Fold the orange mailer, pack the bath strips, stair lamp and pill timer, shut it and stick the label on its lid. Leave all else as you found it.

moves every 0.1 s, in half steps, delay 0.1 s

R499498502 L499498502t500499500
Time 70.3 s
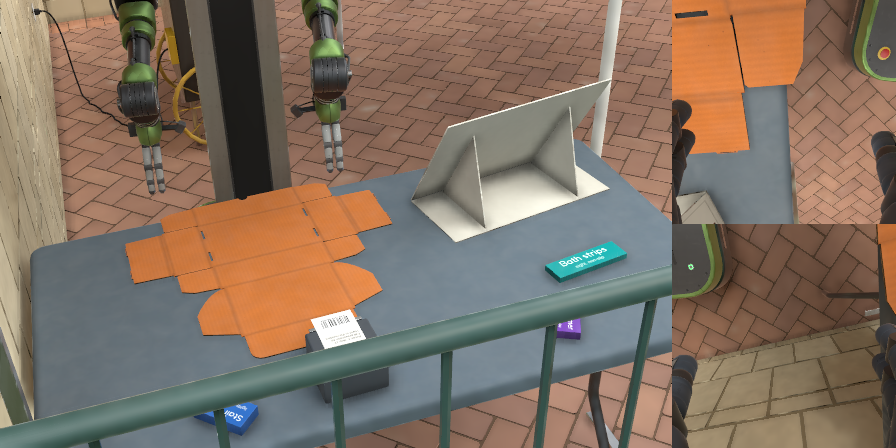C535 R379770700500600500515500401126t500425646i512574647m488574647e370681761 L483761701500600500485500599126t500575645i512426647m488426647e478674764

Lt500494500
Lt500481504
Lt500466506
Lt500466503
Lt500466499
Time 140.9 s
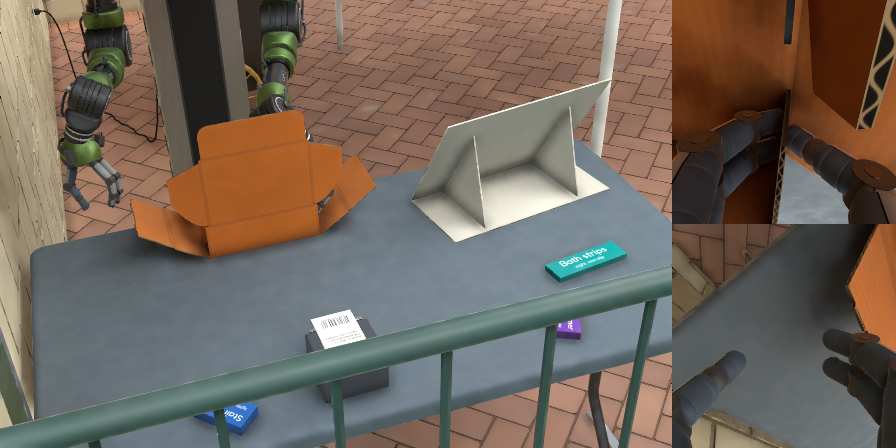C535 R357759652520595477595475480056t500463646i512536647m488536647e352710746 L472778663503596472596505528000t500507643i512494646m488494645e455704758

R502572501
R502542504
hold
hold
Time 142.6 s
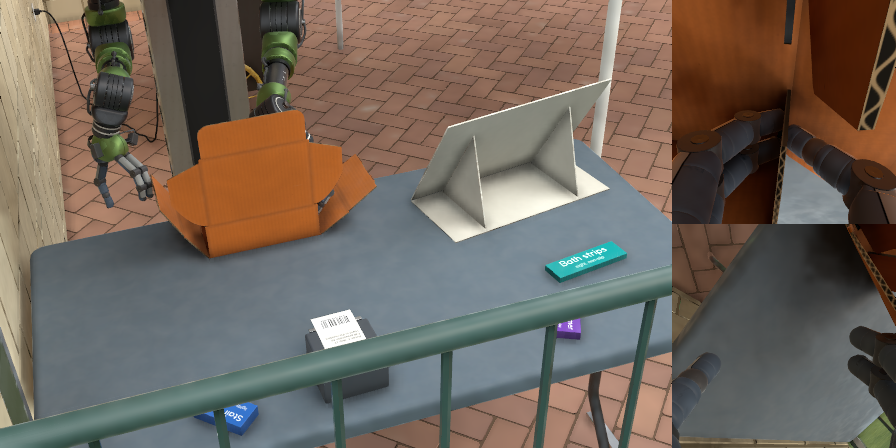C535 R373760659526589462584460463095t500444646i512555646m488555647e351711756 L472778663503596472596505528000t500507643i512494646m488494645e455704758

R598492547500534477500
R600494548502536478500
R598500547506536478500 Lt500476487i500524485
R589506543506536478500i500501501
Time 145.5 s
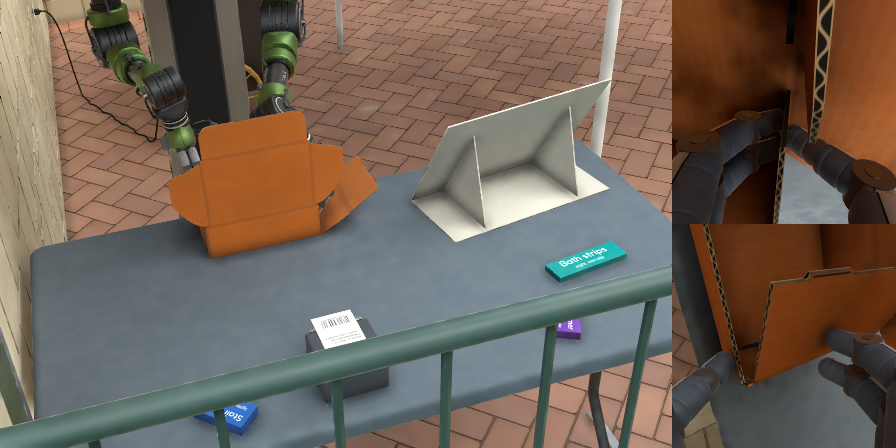C535 R410761666529584454520447417056t500460645i512536646m488529646e354710752 L472778662503596472596505528000t500507644i512494645m488494645e455704757

R521508511499484506500t500515497i500483497m500489499 Lt500476487i500526483m500521490
R523514509500482507500t500506500i500488499m500494501
R524520508500478507500t500501501i500493500m500497501
R518522504500476507500t500497502i500500502m500500502
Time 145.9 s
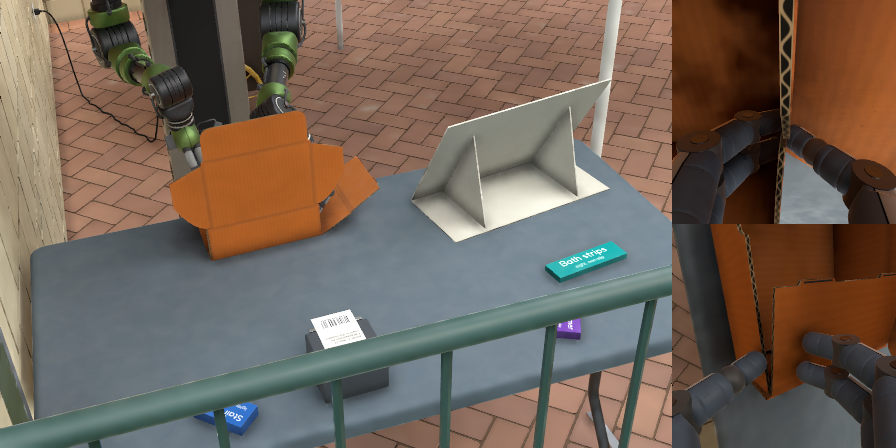C535 R413762668530584455528447420021t500479642i512519644m488516644e355710752 L472777662503596472596505528000t500507644i512494645m488494645e455704757

R517526503499474506500t500497502
R511528502497474508500t500497501i500502501m500500501
R503526502496476507500t500497501i500502501m500500501
R500520500t500497501m500500501
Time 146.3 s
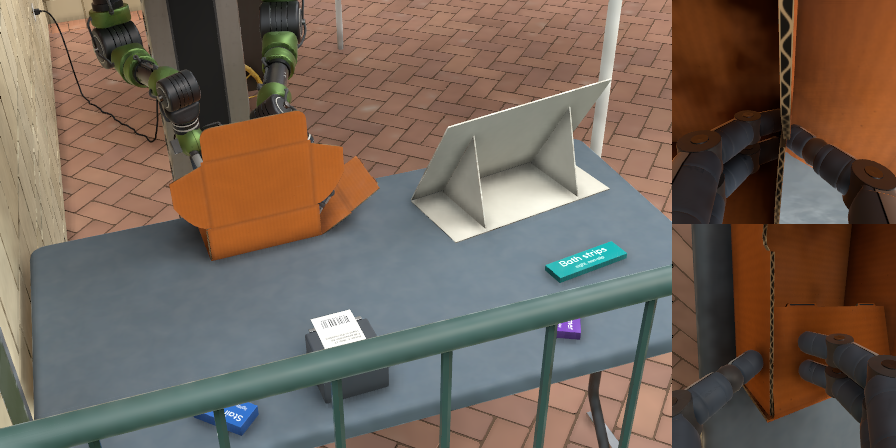C535 R416765669533585458540448425026t500476644i512519646m488518645e356710750 L472778662503596472596505528000t500507644i512494645m488494645e455704757

Ri500502501m500501501
Rt500498500i500502500
hold
hold
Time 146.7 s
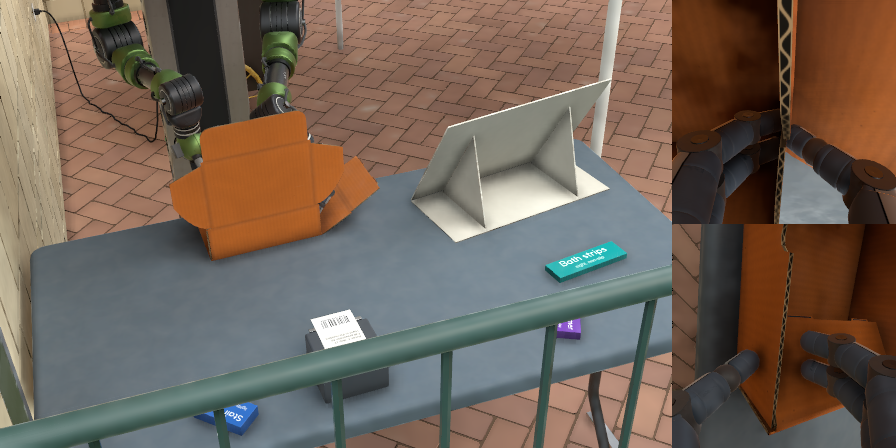C535 R416768670534585459546447429031t500472645i512521646m488520646e356710750 L472778662503596472596505528000t500507644i512494645m488494645e455704757

Rt500495501i500511501m500514501
Rt500491500i500515500m500521500
Rt500492500m500522499
Rt500494500m500515499
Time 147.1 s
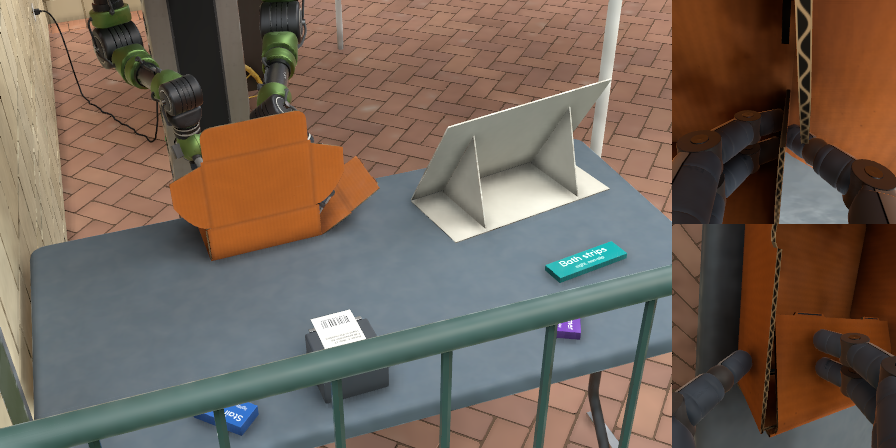C535 R416768670534585460546447428050t500466645i512532647m488534646e356710750 L472778662503596472596505528000t500507644i512494645m488494645e455704757

Rt500498500
Rm500499500
R499498502500498500500t500495500i500505500m500499501
R496500502500494500500t500488500i500512500m500504501
R492502505500490500500
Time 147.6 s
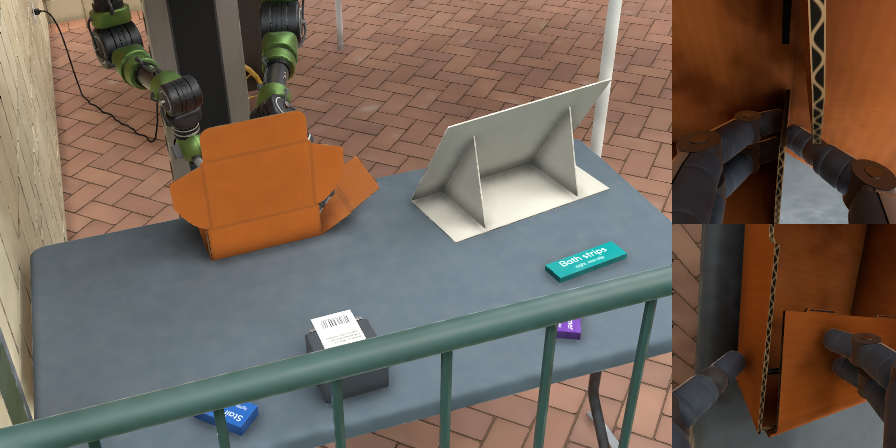C535 R416768669534585460546448429062t500462645i512537646m488543646e356710750 L472778662503596472596505528000t500507644i512494645m488494645e455704757

R492504505499488502500i500507500
R492506505
R494506506496492502500
R494504506495492504500 Li500527482m500520491
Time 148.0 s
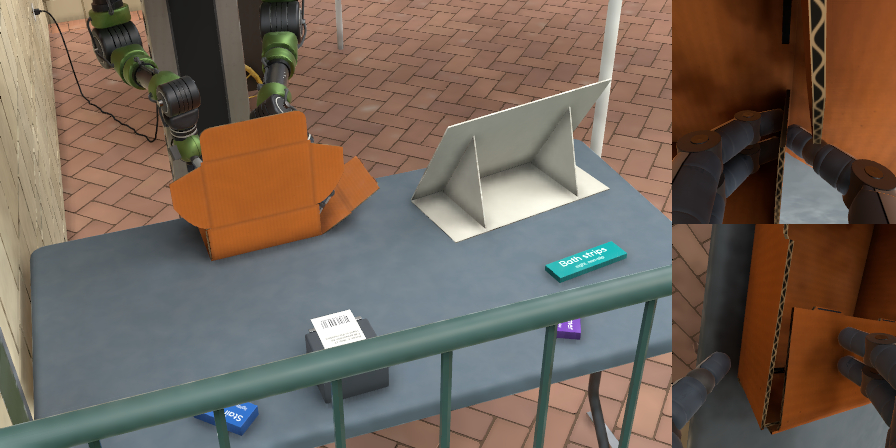C535 R415768670536585462551448432079t500451645i512547646m488548647e356710751 L472778662503596472596505528000t500507644i512494645m488494645e455704757

R492504505493486507500
R492504502492484509500
R488504500490478513500
R487502499488474516500m500498500
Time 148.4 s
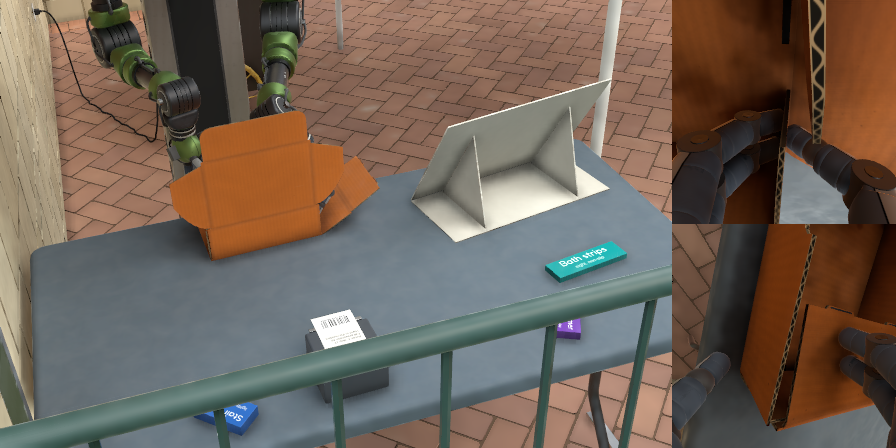C535 R414769670536585461557447437081t500451645i512547646m488549647e355710752 L472778662503596472596505528000t500507644i512494645m488494645e455704757

R486502496486468519500
R483502494485464521500m500497500
R482502491484460523500m500497500
R481500488485460524500m500496500
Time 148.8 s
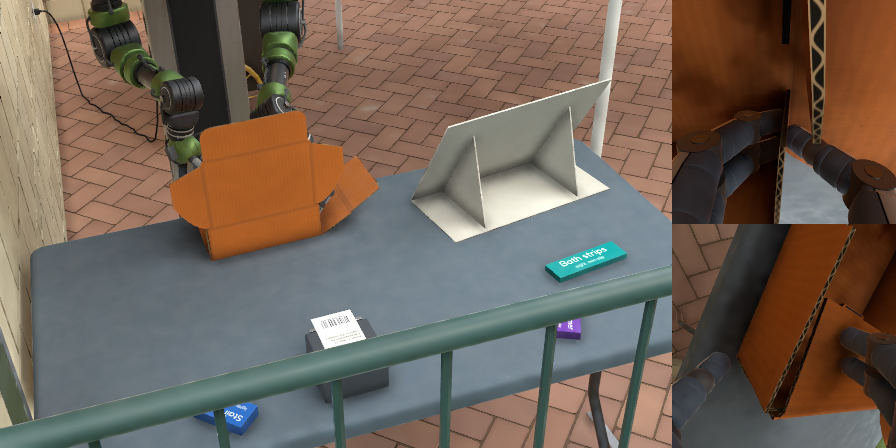C535 R411770670534585460572449452081t500451645i512549646m488550646e354710753 L472778662503596472596505528000t500507644i512494645m488494645e455704757

R483498485487458525500
R486496482490458527500
R491492473493458526500
R495490466495458527500i500497500
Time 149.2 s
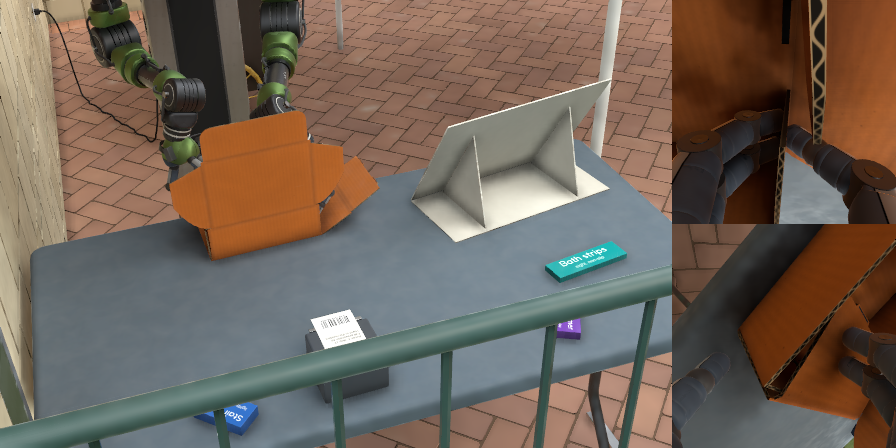C535 R408769667532587462587457476081t500451645i512550646m488548646e355710753 L472778662503596472596505528000t500507644i512494645m488494646e455704757

R499488460496456526500i500496501
R503490457496456526500m500500501
R506490457497456524500i500496501m500501500
R507490458499456525500m500502500
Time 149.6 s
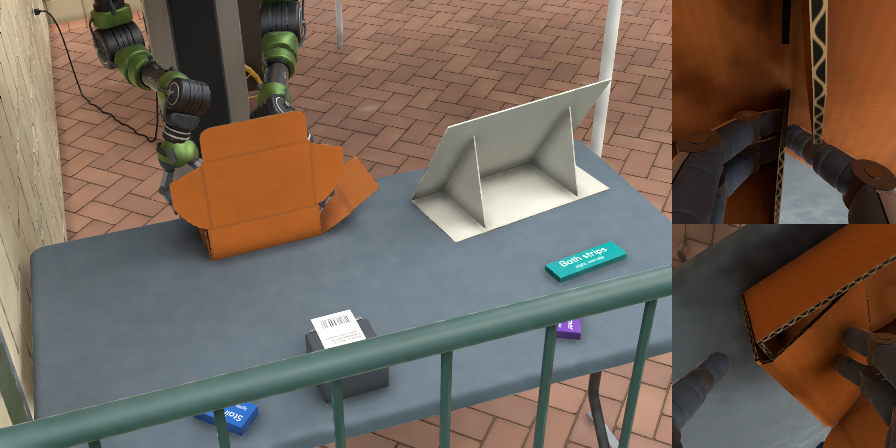C535 R408768661528590467596471501080t500451645i512549647m488546647e358710749 L472778662503596472596505528000t500507644i512494645m488494646e455704757

R509490456497454524500i500496500
R509492459498456522500i500496500
R506494471499468516500
R503496483i500496500
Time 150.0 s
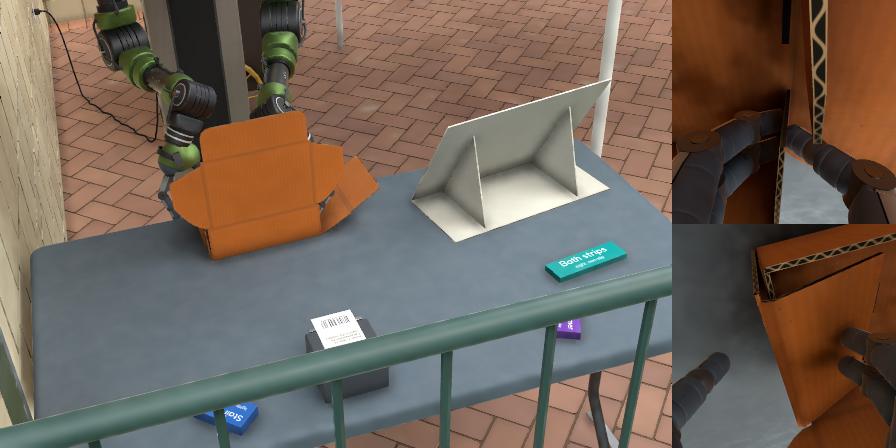C535 R409766654523594473595484527080t500451645i512549647m488548647e362709743 L472778662503596472596505528000t500507644i512494645m488494646e455704757

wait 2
Ri500496500
hold
R501500503499498502500t500506500i500494500m500495500
R507502504499494502500i500495500
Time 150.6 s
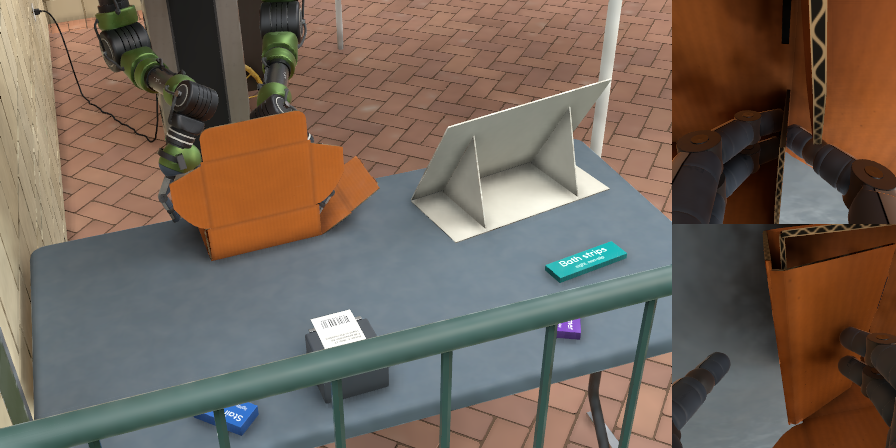C535 R410766652522594475593487534080t500451645i512548647m488548647e363708741 L472778662503596472596505528000t500507644i512494645m488494646e455704757

R510502506t500506500i500495500m500495500
R510504506499494502500t500505500i500495500m500495500
R509502505t500505500i500495500m500495500 Lt500477488i500528481
R509504505t500505500i500495500m500495500
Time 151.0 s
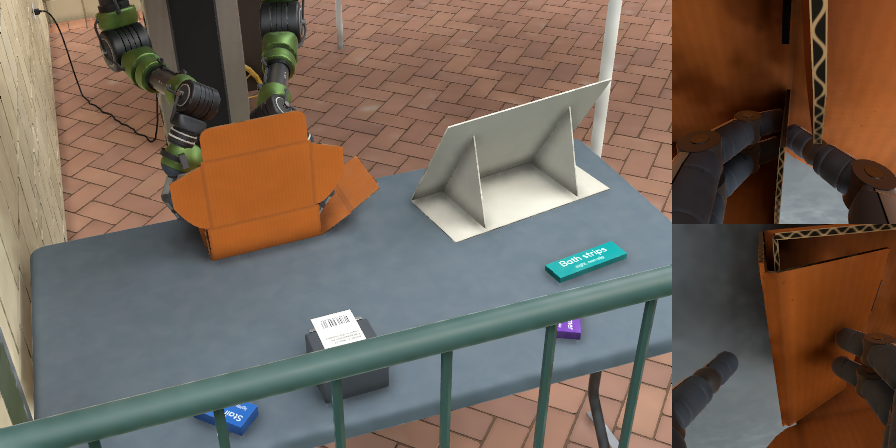C535 R411766652522594475592488536069t500458645i512545646m488542647e363708742 L472778662503596472596505528000t500507644i512494645m488494646e455704757

R509506505t500505500i500499500m500495500
R508508503t500505500m500495500
R508512503t500505500m500495500
R508516503t500505500m500495500
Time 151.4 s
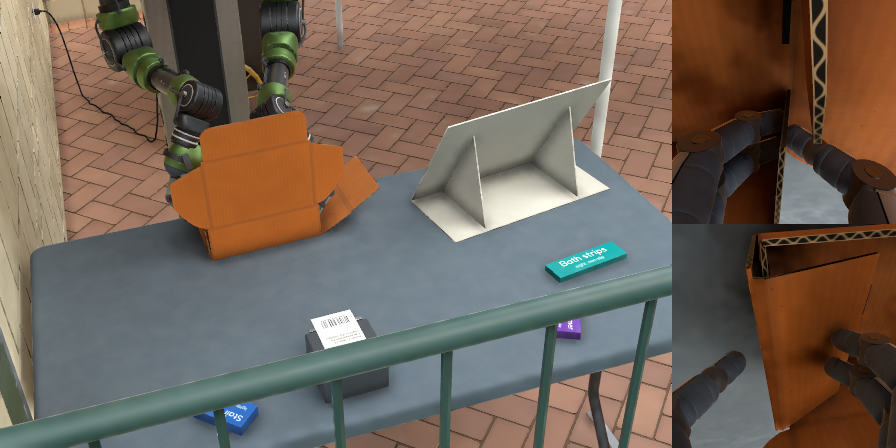C535 R412767653522594476592488537059t500464645i512543646m488536647e364708742 L472777662503596472596505528000t500508644i512494645m488494646e455704757

R507522504497502501500t500505500m500495500
R507524504t500505500m500499500
R504526505494502501500t500505500m500501500
R500530504t500505500m500501500
